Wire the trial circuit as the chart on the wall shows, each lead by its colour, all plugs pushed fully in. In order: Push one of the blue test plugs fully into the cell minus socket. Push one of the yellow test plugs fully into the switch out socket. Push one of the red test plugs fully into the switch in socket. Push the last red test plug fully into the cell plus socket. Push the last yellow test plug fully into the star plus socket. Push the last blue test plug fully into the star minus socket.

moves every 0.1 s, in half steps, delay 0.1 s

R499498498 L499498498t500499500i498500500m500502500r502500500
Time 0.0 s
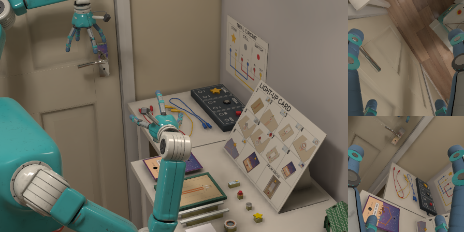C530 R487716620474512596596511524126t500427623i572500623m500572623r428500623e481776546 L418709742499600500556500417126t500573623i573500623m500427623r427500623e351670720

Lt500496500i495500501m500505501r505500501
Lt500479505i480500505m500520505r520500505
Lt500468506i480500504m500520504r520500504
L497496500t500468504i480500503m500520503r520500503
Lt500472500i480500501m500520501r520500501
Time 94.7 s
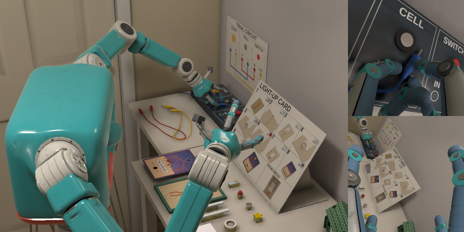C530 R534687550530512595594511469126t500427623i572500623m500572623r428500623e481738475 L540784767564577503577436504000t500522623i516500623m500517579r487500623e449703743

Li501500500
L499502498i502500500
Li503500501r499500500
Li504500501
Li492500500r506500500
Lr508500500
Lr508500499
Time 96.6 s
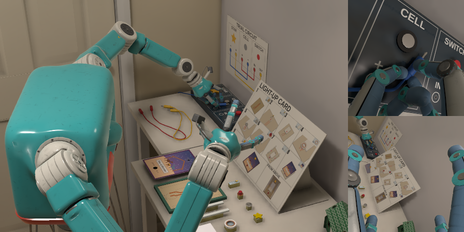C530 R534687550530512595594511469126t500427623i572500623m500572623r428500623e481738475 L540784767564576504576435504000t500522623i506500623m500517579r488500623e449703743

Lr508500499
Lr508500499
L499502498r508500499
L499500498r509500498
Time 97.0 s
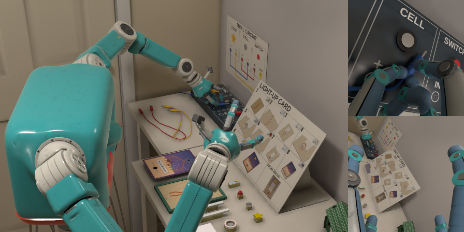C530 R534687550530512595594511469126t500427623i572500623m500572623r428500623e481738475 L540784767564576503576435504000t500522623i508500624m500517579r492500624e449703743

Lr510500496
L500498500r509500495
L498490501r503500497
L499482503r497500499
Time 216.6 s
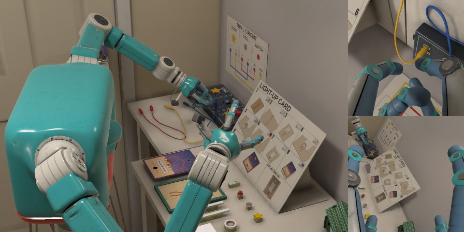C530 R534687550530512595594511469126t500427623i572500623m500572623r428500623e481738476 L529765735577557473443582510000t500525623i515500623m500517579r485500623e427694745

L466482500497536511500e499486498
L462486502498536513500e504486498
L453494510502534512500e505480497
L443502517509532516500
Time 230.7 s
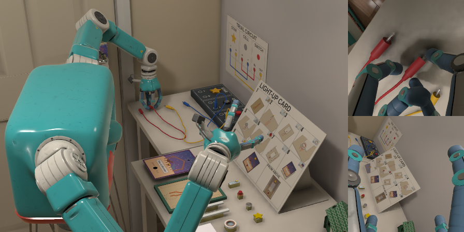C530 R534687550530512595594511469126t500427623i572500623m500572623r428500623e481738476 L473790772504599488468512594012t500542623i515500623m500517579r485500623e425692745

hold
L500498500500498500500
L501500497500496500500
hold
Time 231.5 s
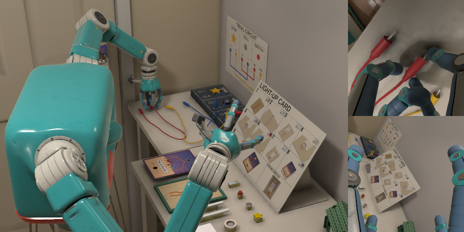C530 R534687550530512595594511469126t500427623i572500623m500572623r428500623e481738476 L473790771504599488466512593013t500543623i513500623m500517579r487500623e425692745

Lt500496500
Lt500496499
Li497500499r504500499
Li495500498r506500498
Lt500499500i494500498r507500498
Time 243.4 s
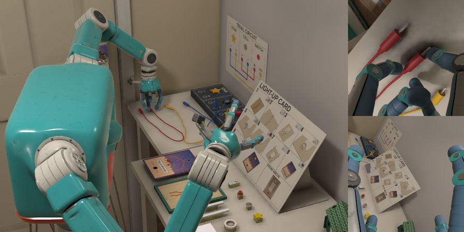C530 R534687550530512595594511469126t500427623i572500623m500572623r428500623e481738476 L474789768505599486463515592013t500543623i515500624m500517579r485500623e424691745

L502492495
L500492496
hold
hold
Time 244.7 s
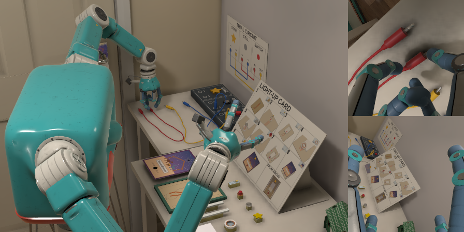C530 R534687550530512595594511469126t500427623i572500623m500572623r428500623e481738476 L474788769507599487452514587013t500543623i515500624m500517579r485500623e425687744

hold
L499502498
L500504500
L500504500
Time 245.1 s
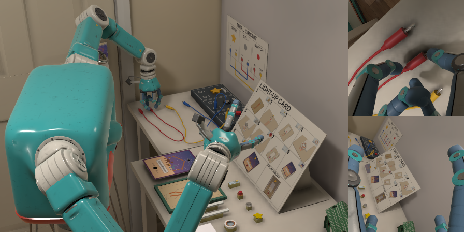C530 R534687550530512595594511469126t500427623i572500623m500572623r428500623e481738476 L474789769507599487452514587013t500543623i515500624m500517579r485500623e425688744

L497502499
L497500499t500499500
Lt500498500
Lt500497500
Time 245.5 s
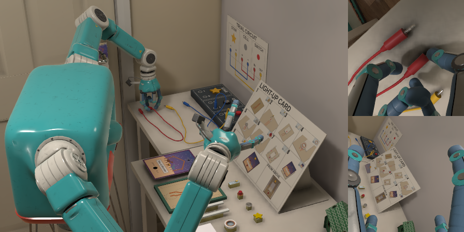C530 R534687550530512595594511469126t500427623i572500623m500572623r428500623e481738476 L474789768507599488453514587012t500543623i515500624m500517579r485500623e425689744

Lt500497500
hold
Lt500499500
Lt500501500
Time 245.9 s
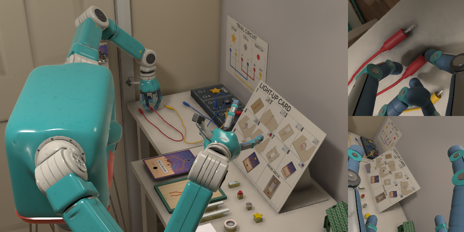C530 R534687550530512595594511469126t500427623i572500623m500572623r428500623e481738476 L474790768507599488452514587010t500540623i515500624m500517579r485500623e425689744

Lt500503500
Lt500504500
hold
Lt500501500
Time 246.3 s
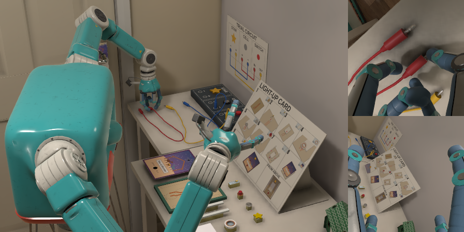C530 R534687550530512595594511469126t500427623i572500623m500572623r428500623e481738476 L474790768507599487452514587013t500544623i515500624m500517579r485500623e425689744

hold
L500500500
Lt500499500
hold
Lt500497500
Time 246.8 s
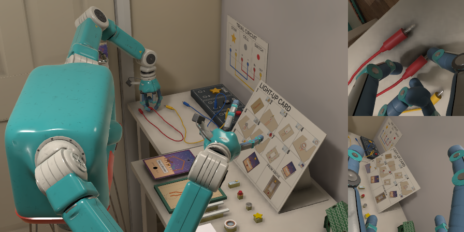C530 R534687550530512595594511469126t500427623i572500623m500572623r428500623e481738476 L474790768507599487452514587013t500544623i515500624m500517579r485500623e425689744

Lt500496500
Lt500496500
hold
Lt500501500
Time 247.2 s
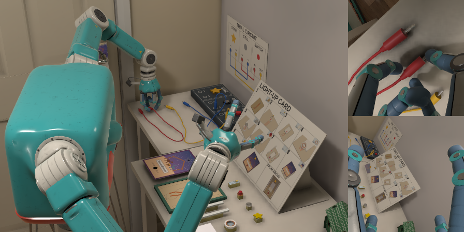C530 R534687550530512595594511469126t500427623i572500623m500572623r428500623e481738476 L474790768507599487452514587009t500540623i515500624m500517579r485500623e425689744

Lt500503500
hold
L497494499t500502500
L499490498
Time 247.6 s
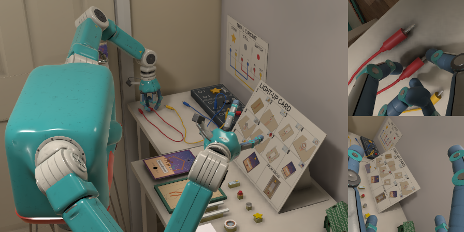C530 R534687550530512595594511469126t500427623i572500623m500572623r428500623e481738476 L474790768507599487452514587012t500542623i515500624m500517579r485500623e425689744

L502490495
L504492491
hold
hold
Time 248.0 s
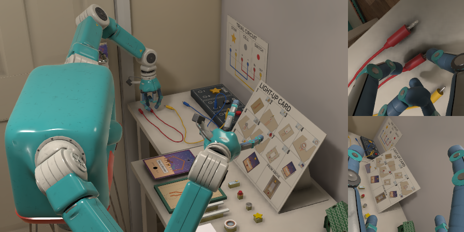C530 R534687550530512595594511469126t500427623i572500623m500572623r428500623e481738476 L474788767507599487453514587012t500542623i515500624m500517579r485500623e426687744

hold
hold
Lt500502500
hold
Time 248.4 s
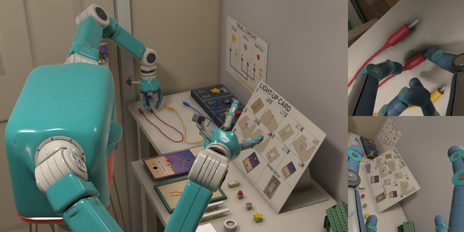C530 R534687550530512595594511469126t500427623i572500623m500572623r428500623e481738476 L474788767507599487453514587013t500544623i515500624m500517579r485500623e425687744

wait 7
L500498496501504502500
L499500494504506503500
L499502494503506501500
L498502496
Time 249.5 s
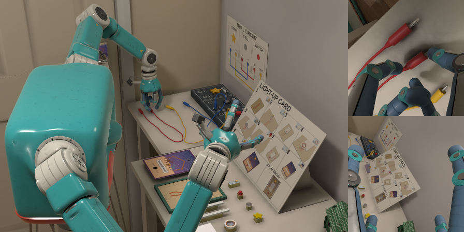C530 R534687550530512595594511469126t500427623i572500623m500572623r428500623e481738476 L474789766506599489455513588014t500544623i515500624m500517579r485500623e426687744

L499504498
L500504500
L500502500
hold
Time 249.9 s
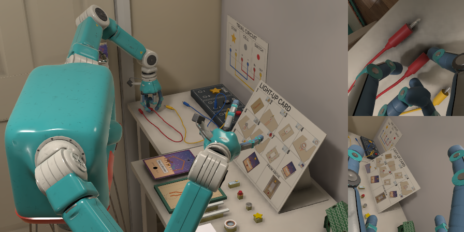C530 R534687550530512595594511469126t500427623i572500623m500572623r428500623e481738476 L474790766506599489456513589014t500544623i515500624m500517579r485500623e425688744

Lt500499501
Lt500498501
Lt500497500
L498500501
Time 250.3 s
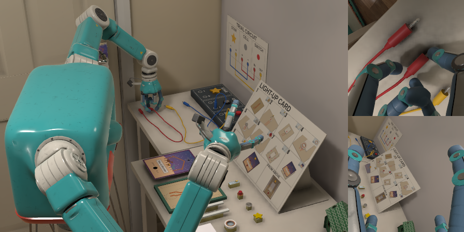C530 R534687550530512595594511469126t500427623i572500623m500572623r428500623e481738476 L474790766506599489456512589014t500544624i515500624m500517579r485500623e425688744

L496500502497498499500t500498499
L497500504496498497500t500499499
L497498504496498497500t500501499
Lt500503499
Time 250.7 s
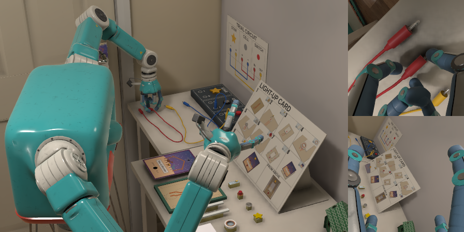C530 R534687550530512595594511469126t500427623i572500623m500572623r428500623e481738476 L474790767506599487455514588011t500542622i515500624m500517579r485500623e425689744

Lt500504500
Lt500502501
hold
Lt500498501
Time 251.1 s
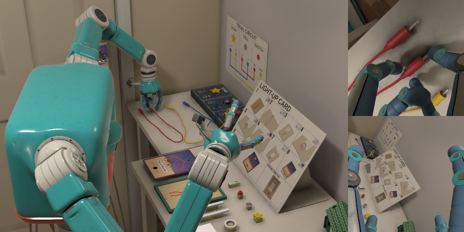C530 R534687550530512595594511469126t500427623i572500623m500572623r428500623e481738476 L474790767507599487455515588015t500545623i515500624m500517579r485500623e425689744

hold
Lt500498500
hold
hold
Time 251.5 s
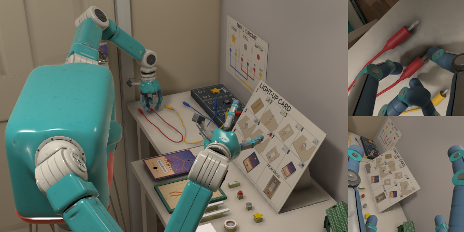C530 R534687550530512595594511469126t500427623i572500623m500572623r428500623e481738476 L474790767507599487455515588013t500543623i515500624m500517579r485500623e425689744

hold
hold
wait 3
L498494501
L499492498
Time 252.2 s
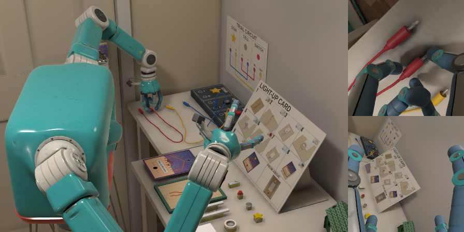C530 R534687550530512595594511469126t500427623i572500623m500572623r428500623e481738476 L474790767507599487455515588013t500543623i515500624m500517579r485500623e425689744

L500494496506502503500
L501498493511502508500
L502502492513500507500
L503504494512500505500
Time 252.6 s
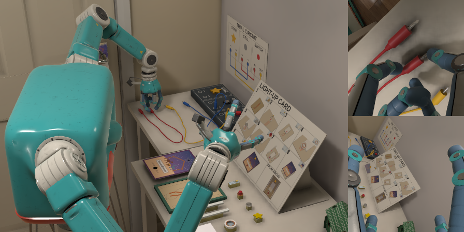C530 R534687550530512595594511469126t500427623i572500623m500572623r428500623e481738476 L474789766503600492455508589013t500543623i515500624m500517579r485500623e426687744

L500504496506500503500
L499504498
hold
Lt500499500
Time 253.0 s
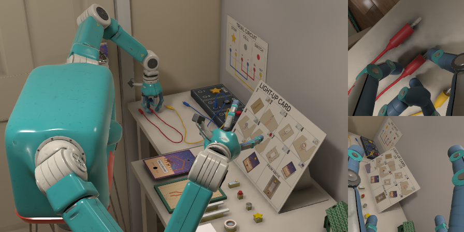C530 R534687550530512595594511469126t500427623i572500623m500572623r428500623e481738476 L474791766501600496455504589013t500543623i515500624m500517579r485500623e426688744

hold
Lt500500501
Lt500499500
hold
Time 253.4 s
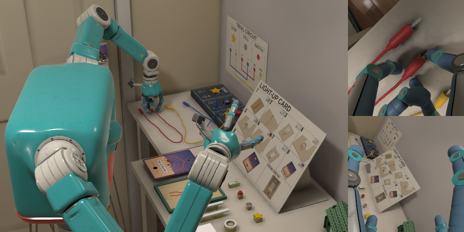C530 R534687550530512595594511469126t500427623i572500623m500572623r428500623e481738476 L475791766502600496455504589012t500543623i515500624m500517579r485500623e426688744

Lt500499499
hold
Lt500501500
hold
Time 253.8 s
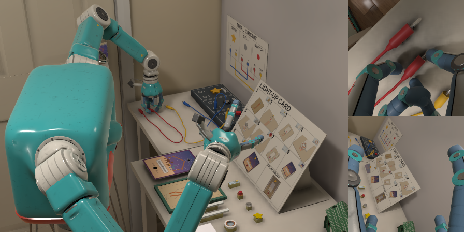C530 R534687550530512595594511469126t500427623i572500623m500572623r428500623e481738476 L475791766502600496455504589011t500542623i515500624m500517579r485500623e426688744

hold
Li493500500r507500500
hold
hold
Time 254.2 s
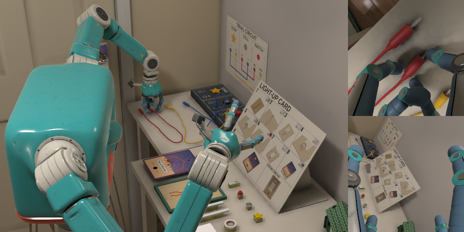C530 R534687550530512595594511469126t500427623i572500623m500572623r428500623e481738476 L475791766502600496455504589012t500543623i513500624m500517579r487500624e426688744

Li497500499
Li496500498r503500499
Li495500497r505500498
Li494500497r506500498
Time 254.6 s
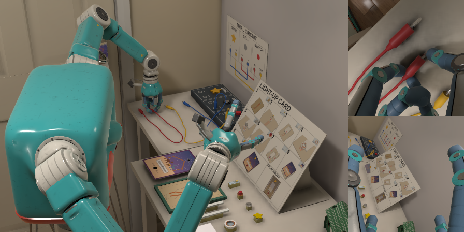C530 R534687550530512595594511469126t500427623i572500623m500572623r428500623e481738476 L475791766502600496455504589012t500543623i509500624m500517579r490500624e426688744

Li494500497r507500497
Lt500498500i493500497
Lr507500496
hold
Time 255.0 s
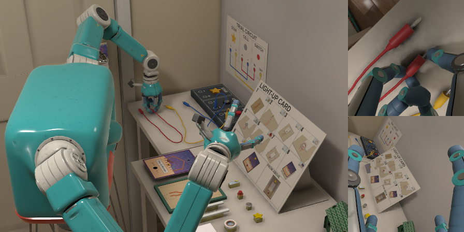C530 R534687550530512595594511469126t500427623i572500623m500572623r428500623e481738476 L475791766502600496455504589012t500543623i509500623m500517579r491500624e426688744

hold
L499494498505500502500
L499490498512500505500
L500484496518500508500t500501500i499500500r499500500
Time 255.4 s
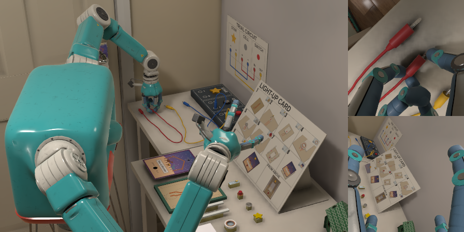C530 R534687550530512595594511469126t500427623i572500623m500572623r428500623e481738476 L474790766501600499455501589011t500542623i509500623m500517579r492500623e427686744

L500482496520500512500
L501484497519500510500i498500499
L499488498515500506500i497500498r502500499
L499492498i497500497r504500498
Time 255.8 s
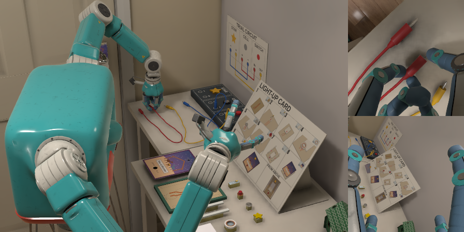C530 R534687550530512595594511469126t500427623i572500623m500572623r428500623e481738476 L475787765494599513455485588012t500543623i509500624m500517579r490500624e429683743

L500494500503500501500r506500498
hold
hold
Li497500501r503500499
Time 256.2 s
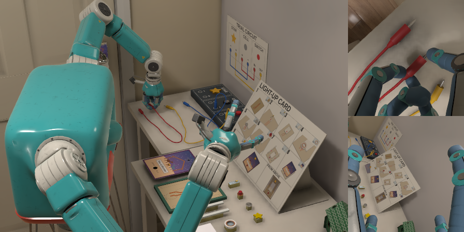C530 R534687550530512595594511469126t500427623i572500623m500572623r428500623e481738476 L475787765493599515455483588012t500543623i509500622m500517579r491500624e429683743

Li492500499r504500499
Li492500499r506500498
Li491500498r508500497
Li490500496r510500495
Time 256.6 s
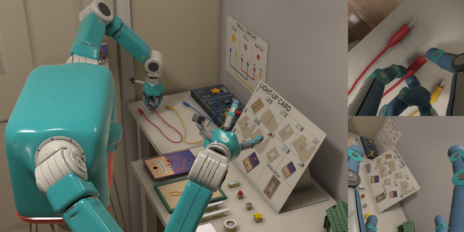C530 R534687550530512595594511469126t500427623i572500623m500572623r428500623e481738476 L475787765493599515455483588012t500543623i508500625m500517579r491500625e429683743

Li489500494r512500494
hold
hold
hold
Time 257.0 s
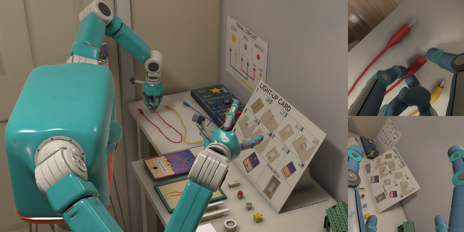C530 R534687550530512595594511469126t500427623i572500623m500572623r428500623e481738476 L475787765493599515455483588012t500543623i507500625m500517579r492500624e429683743

Lt500483500i501500498r503500497
Lt500482500i504500499
Li505500499r504500496
Lt500494500i499500498r505500496
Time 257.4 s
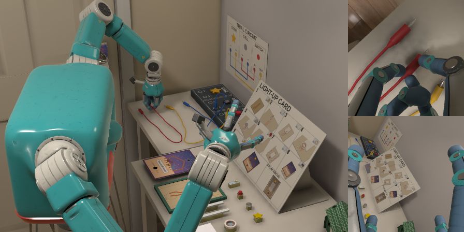C530 R534687550530512595594511469126t500427623i572500623m500572623r428500623e481738476 L475787765493599515455483588000t500527623i511500624m500517579r494500622e429683743

Lt500498500i496500498r502500499
Li496500500r499500502
Lr497500503
hold
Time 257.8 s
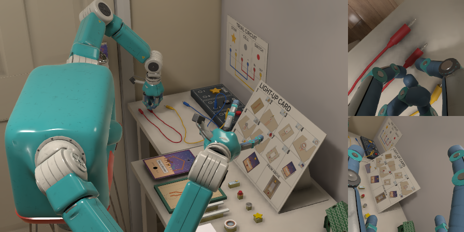C530 R534687550530512595594511469126t500427623i572500623m500572623r428500623e481738476 L475787765493599515455483588000t500525623i508500623m500517579r494500622e429683743

hold
Li506500500r493500500
hold
Li505500500
hold
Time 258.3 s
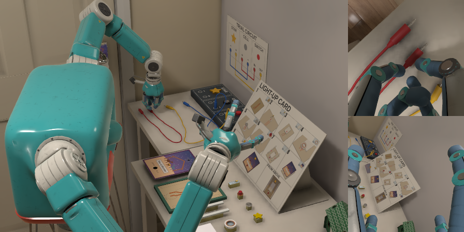C530 R534687550530512595594511469126t500427623i572500623m500572623r428500623e481738476 L475787765493599515455483588000t500525623i512500623m500517579r488500623e429683743

hold
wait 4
L497502499505500504500
L497506499511498508500
L499510498517498511500
